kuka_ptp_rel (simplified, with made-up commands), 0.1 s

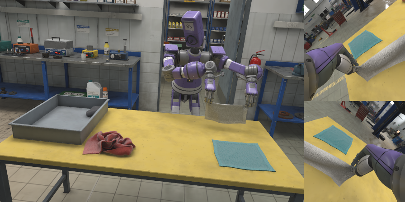R joints 105 8 -68 83 35 -97 71, 610 39 979, 3 0 -100, 99 -17 3, 0, tips 16 42 122, 21 59 126, 4 55 124, -13 52 122. L joints 99 50 -58 87 61 -70 23, 642 261 978, 3 -1 -100, -99 16 -3, 0, tips 14 -38 125, 21 -53 126, 5 -51 125, -13 -47 122. Torso joints 396. Base. Camera 2004 -343 1453, -94 1 -33, -1 100 5

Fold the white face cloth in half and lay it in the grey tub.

R: PTP_REL {A1 -0.19, A2 3.26, A3 1.17, A4 1.17, A5 0.82, A6 2.08, A7 -3.11}
L: PTP_REL {A1 0.87, A2 -2.33, A3 -0.92, A4 1.37, A5 -3.24, A6 -1.81, A7 4.80}
